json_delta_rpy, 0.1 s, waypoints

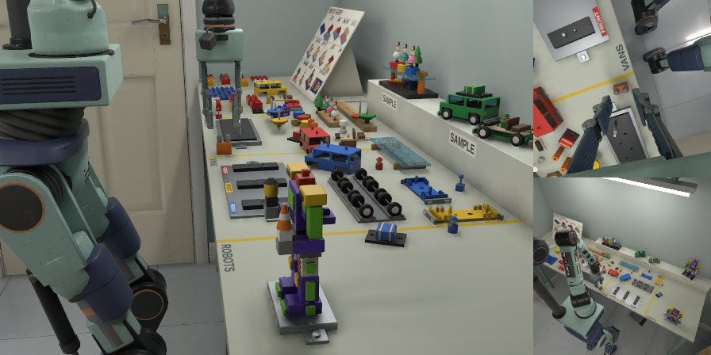R 305 103 78, 0 -1 -100, -100 9 0, 41. Base. Camera 229 -1120 349, 13 94 -32, 99 -14 -1

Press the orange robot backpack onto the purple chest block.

{"arm": {"position": {"x": -0.4, "y": 0.0, "z": 0.3}, "rotation": {"roll": 0.2, "pitch": 0.0, "yaw": 0.0}}, "base": {"forward": -0.4, "left": -0.1, "turn_left": 0.0}}
